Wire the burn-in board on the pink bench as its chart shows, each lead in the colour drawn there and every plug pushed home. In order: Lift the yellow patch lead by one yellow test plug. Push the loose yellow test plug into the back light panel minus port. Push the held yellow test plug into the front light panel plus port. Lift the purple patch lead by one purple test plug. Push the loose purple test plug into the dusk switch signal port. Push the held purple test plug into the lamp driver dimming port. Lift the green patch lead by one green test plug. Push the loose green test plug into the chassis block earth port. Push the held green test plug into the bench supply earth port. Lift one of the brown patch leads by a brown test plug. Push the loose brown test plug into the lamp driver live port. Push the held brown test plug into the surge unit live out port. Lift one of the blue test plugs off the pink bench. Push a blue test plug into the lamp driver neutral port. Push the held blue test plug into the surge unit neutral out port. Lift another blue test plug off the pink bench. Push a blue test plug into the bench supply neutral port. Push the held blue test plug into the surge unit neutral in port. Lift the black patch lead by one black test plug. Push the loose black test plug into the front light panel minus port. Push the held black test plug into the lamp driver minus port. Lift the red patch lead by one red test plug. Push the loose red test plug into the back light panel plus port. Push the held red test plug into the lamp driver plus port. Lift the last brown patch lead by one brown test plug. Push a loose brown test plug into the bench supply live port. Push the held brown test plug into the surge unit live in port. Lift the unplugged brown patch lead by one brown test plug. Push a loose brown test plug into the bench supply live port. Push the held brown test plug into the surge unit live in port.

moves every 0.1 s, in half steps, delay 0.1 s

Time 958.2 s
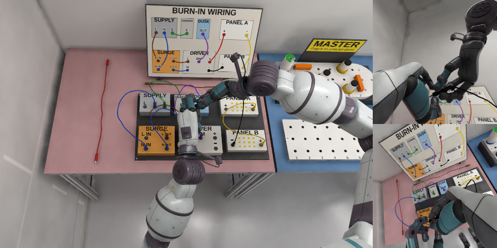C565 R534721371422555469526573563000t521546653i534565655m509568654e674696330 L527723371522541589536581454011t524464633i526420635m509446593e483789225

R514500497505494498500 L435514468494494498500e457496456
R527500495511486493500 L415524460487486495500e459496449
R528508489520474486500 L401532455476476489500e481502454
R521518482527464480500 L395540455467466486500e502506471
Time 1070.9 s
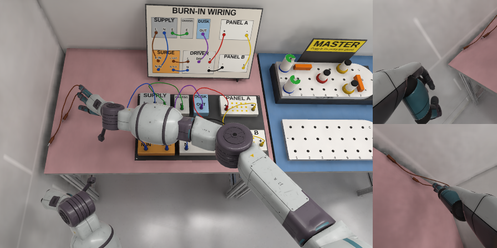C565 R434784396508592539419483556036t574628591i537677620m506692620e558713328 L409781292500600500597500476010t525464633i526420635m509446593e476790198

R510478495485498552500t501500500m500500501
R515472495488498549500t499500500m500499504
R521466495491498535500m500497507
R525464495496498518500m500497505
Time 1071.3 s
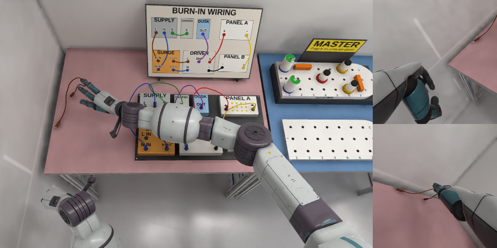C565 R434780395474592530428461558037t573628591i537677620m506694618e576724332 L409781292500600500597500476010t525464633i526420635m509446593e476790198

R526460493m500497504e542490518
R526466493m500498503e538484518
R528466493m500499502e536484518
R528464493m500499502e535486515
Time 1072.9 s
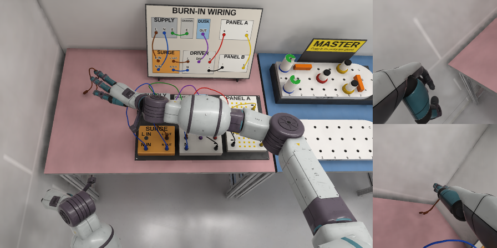C565 R451757390467590528431457558035t572628591i537677620m506689626e601718340 L409781292500600500597500476010t525464633i526420635m509446593e476790198

R500500500m500501499
hold
hold
hold
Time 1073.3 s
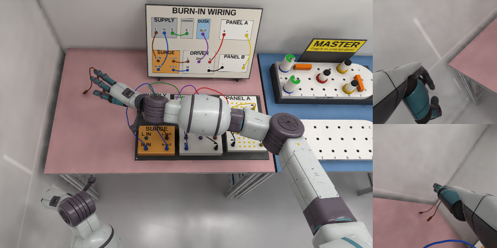C565 R451757391467590528431457558035t572628591i537677620m506690625e600718340 L409781292500600500597500476010t525464633i526420635m509446593e476790198

hold
hold
hold
hold
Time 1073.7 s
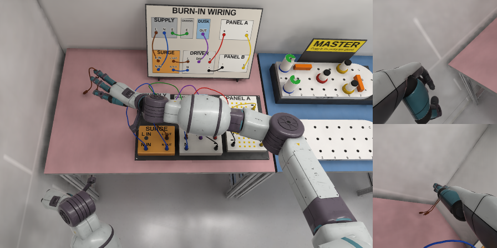C565 R451757391467590528431457558035t572628591i537677620m506690625e600718340 L409781292500600500597500476010t525464633i526420635m509446593e476790198

hold
hold
R500502500m500500501
R499512502501500496500
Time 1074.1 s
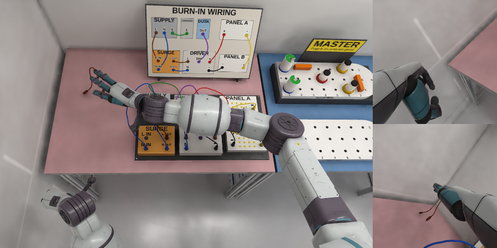C565 R451757391467590528431457558035t572628591i537677620m506690625e600718340 L409781292500600500597500476010t525464633i526420635m509446593e476790198

R497526501503502491500
R497538503506502485500m500500499
R495544502506502483500m500500499
R495546507507502481500
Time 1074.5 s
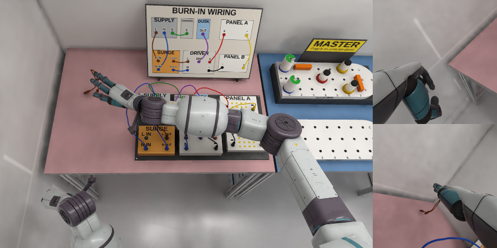C565 R450761391472591530429460558035t572628591i537677620m506689627e598718340 L409781292500600500597500476010t525464633i526420635m509446593e476790198

R496548505507504481500e467496496
R498548506509504482500e465494496
R496548505509502482500e466498494
R494546504507502481500
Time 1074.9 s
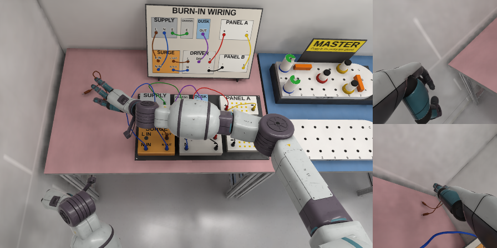C565 R450772392485593534425466558035t572628591i537677620m506690626e591718339 L409781292500600500597500476010t525464633i526420635m509446593e476790198

R497550503507502481500
R495548502507502481500
R496548505508504479500
R496548505507504481500
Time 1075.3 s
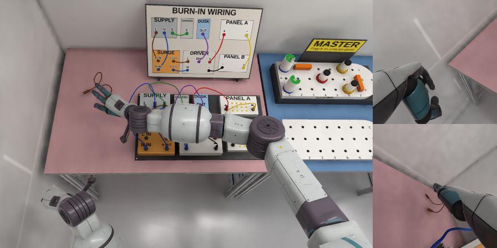C565 R450781393498592539422474557035t572628591i537677620m506690625e584719337 L409781292500600500597500476010t525464633i526420635m509446593e476790198

R496548505507502481500e459502485
R499548504507502481500e459502485
R495544502506502483500e458504482
R497540503506502485500
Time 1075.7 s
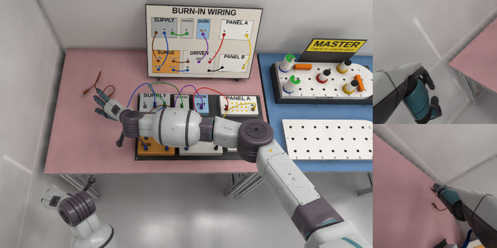C565 R450791395511590543420482558035t572628591i537677620m506690625e575719334 L409781292500600500597500476010t525464633i526420635m509446593e476790198

R497530503506502489500
R499516502505500493500
R500508500501500498500
hold
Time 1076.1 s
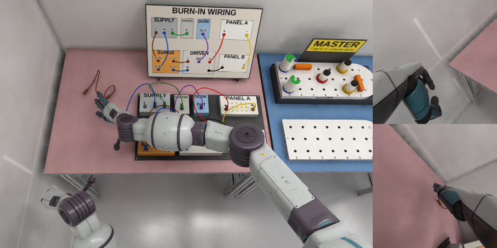C565 R450797395519587546420487558035t572628591i537677620m506690625e569721331 L409781292500600500597500476010t525464633i526420635m509446593e476790198

Rm501500501
hold
hold
Rm500500499
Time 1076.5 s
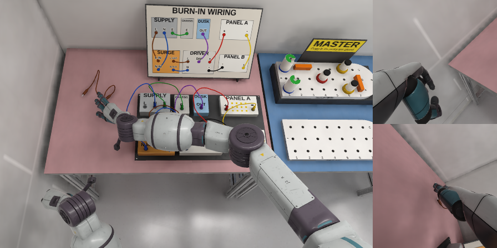C565 R450797395519587546420487558035t572628591i537677620m507690626e569721331 L409781292500600500597500476010t525464633i526420635m509446593e476790198

R501498498m500499500
R507496486m500500499e515512501
R514492473e530526500
R522490463m499500499e537524503
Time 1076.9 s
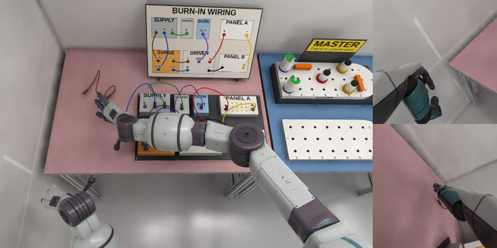C565 R450797394519587546420487558035t572628591i537677620m507689626e570722331 L409781292500600500597500476010t525464633i526420635m509446593e476790198

R521486461m499500500
R520482458
R515480452
R513474447
